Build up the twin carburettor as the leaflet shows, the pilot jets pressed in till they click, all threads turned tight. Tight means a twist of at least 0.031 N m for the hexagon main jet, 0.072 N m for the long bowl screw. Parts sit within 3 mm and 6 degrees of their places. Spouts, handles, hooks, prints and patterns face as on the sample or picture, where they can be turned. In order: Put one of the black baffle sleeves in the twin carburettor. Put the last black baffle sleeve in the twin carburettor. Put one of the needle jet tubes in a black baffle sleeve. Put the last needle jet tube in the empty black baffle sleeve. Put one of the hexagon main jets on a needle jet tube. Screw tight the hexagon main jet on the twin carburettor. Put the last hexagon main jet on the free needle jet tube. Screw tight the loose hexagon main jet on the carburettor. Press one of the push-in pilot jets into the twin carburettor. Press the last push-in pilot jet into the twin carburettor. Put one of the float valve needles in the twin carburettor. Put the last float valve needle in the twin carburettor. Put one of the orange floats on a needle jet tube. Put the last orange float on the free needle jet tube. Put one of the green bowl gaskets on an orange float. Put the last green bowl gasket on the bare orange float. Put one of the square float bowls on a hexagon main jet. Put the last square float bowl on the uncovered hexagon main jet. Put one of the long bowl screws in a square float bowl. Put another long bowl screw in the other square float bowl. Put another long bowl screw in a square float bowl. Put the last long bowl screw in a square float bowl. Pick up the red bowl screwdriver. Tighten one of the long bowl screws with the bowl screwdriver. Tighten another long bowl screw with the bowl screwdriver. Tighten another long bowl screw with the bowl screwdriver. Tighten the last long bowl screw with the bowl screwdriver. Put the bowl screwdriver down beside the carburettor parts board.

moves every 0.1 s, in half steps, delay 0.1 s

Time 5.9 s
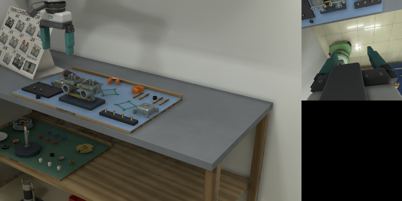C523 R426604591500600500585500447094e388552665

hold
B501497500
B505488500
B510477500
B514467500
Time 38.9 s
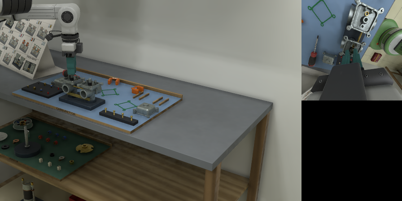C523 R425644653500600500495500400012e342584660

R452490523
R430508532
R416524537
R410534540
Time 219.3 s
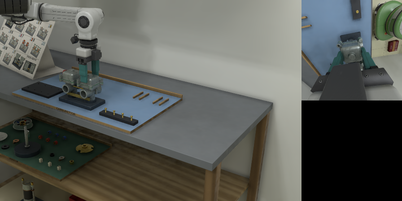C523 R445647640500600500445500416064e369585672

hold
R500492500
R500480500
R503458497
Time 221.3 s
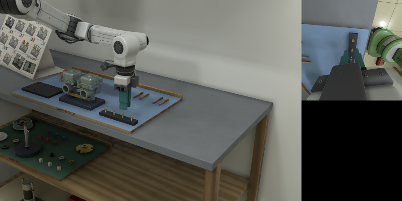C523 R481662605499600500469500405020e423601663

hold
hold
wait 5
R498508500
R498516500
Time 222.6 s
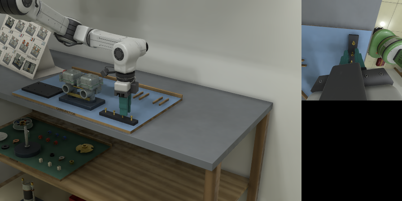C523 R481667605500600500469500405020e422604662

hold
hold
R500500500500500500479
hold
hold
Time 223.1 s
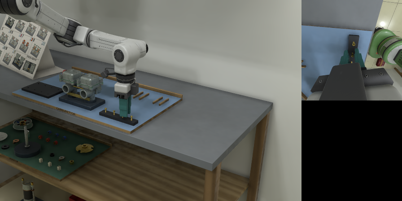C523 R481667605500600500469500405017e422604662

hold
hold
hold
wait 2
R500486500
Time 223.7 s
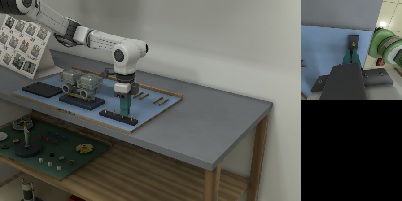C523 R481667605500600500469500405008e422604662

R497472503
R488460518500494500500
R478452536500486500500
R465444558500476500500e442470535
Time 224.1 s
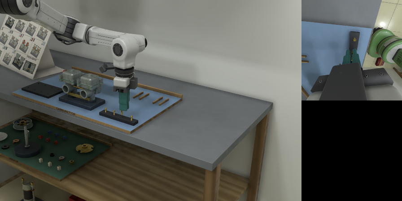C523 R478658610500600500476500403008e418601665

R454440574500470500500e425466537
R450438581500468500500e413466535
R450440583500466500500e413468526
R450442583500466500500e412468520
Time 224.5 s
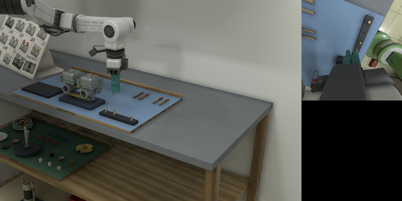C523 R469647625501600500496500400008e401594672

R450446583500468502500e415468515
R456456572500472502500
R465470558500476500500
R478488536502484500500
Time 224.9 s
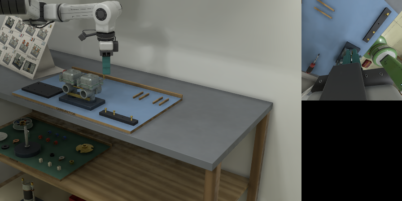C523 R459638641500600500519499402008e384589673

R490500516
R497504505
R500502502500500500500
hold
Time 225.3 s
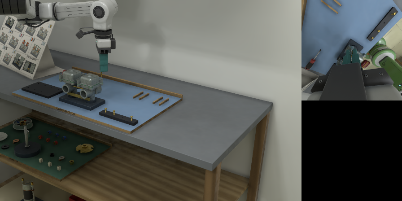C523 R458638643500600500520500402008e382589673

R500500498
hold
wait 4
R500502498
R500504498
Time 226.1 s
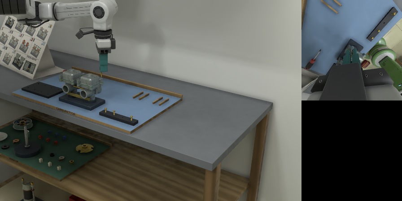C523 R458638642500600500520500402008e382589673

R500506500
R498508500
R498510500
R500510500
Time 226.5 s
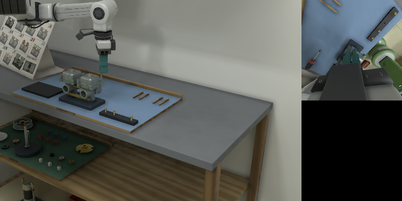C523 R458640642500600500520500402008e382590673

R500510500
R500510498
R500510498
R500510500
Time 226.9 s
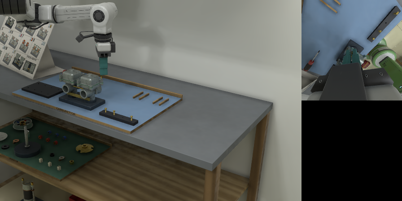C523 R458642642500600500520500402008e382591672

R500510500
R500510500
R500508500
R500506500
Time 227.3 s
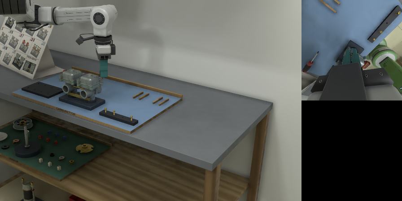C523 R458644642500600500520500402008e381592672

hold
hold
hold
hold
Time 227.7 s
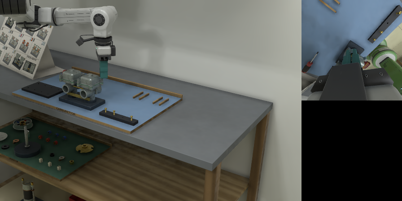C523 R458645642500600500520500402008e381593672

hold
hold
hold
R500500500500500500510
R500500500500500500506
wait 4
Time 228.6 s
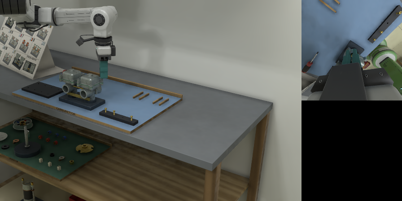C523 R458645642500600500520500402014e381593672

hold
R500492500
R500480498500500500506
R509476486
R526482467
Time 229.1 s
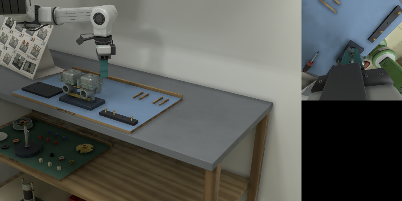C523 R458642642500600500521500402014e383592672

R540498447
R549518433
R557532424
R557536422e590528480
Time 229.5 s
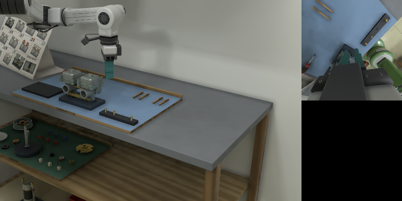C523 R469645628500600500520500402020e399596671

R557538422e589526474
R557540422e586528469
R557540422e584530463
R557540426e578528459
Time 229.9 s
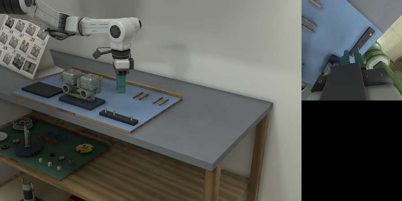C523 R481653612500600500520500402020e418602664

R549540435
R538536449
R523528468
R511518486
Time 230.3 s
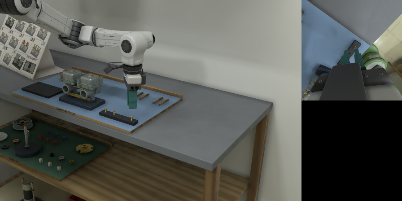C523 R489660601500600500521500402020e429606657

R503510497
hold
hold
hold
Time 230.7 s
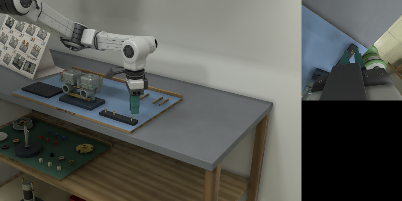C523 R490662600500600500520500402020e429607656

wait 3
R500506500
R500514500
R500522500
R498524500
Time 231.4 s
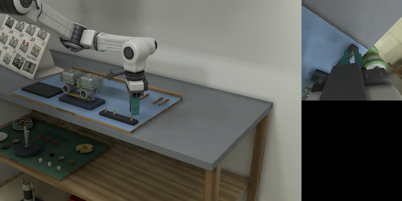C523 R490665600500600500520500402020e428608656

R498518500
R500510500
hold
hold
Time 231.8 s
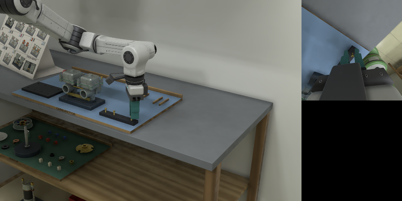C523 R490668600500600500520500402020e428610655

R500498500500500500480
hold
hold
R500500500
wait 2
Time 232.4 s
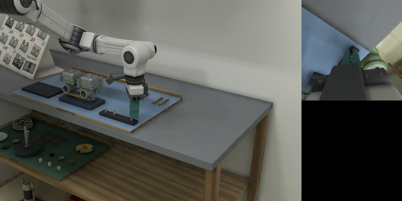C523 R490667600500600500520500402008e428610655

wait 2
R500488500
R497472503
R485450515e491474523
R469438532
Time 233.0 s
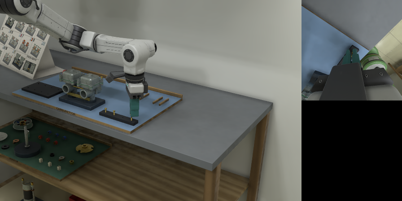C523 R489664601500600500520500402008e427607657

R455436550
R444444560
R437450566
R434454570e418448548
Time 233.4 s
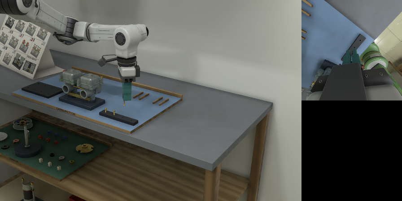C523 R478650614500600500520500402008e414601666

R434454570e416428550
R436454570e410438538
R436456570e405454525
R434456570
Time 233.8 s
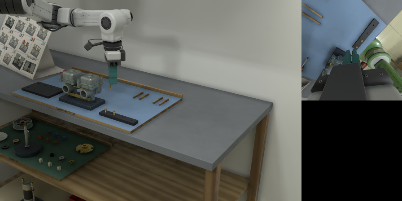C523 R465641627500600500520500402008e395589674

R434454570
R434454568
R436458570
R436466570
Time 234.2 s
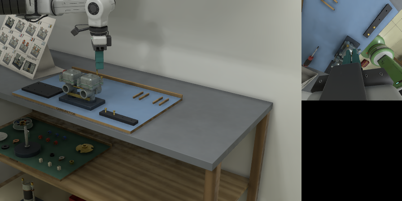C523 R451632641500600500520500402008e373581674

R442488563e414480482
R450512551e429492479
R468536534
R484548517
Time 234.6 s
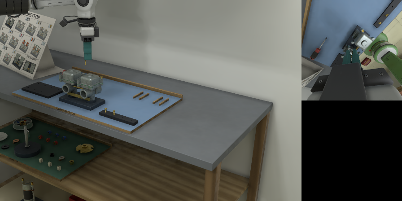C523 R440631654500600500520500402008e358580670

R497540505
R500522502
hold
hold
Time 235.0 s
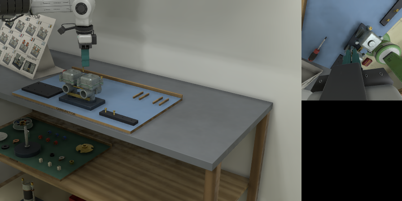C523 R439638655500600500520500402008e357583668

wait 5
R500500500
R500502500
R500504502
hold
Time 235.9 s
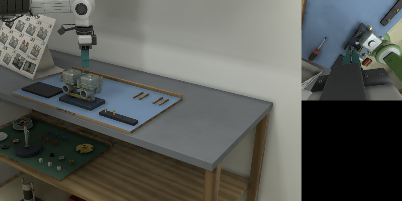C523 R439638655500600500520500402008e357583668

R500504500
R500508498
R500510500
R500510500
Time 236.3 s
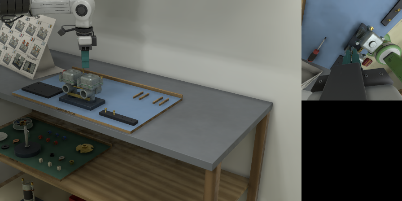C523 R439640655500600500520500402008e357584668

R500510500
R500510498
R498510498
R500510500
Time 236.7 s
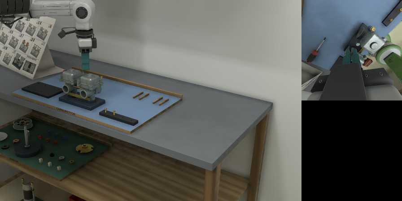C523 R439642655500600500520500402008e357586667

R500510500
R500510500
R500508500
R500506500
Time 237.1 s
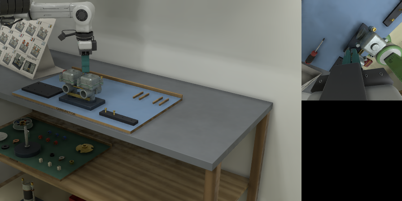C523 R439645655500600500520500402008e357587667

hold
R500500500
hold
hold
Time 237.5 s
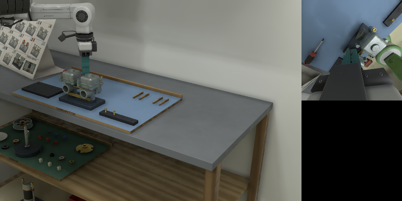C523 R439645655500600500520500402008e357587667

hold
hold
hold
hold
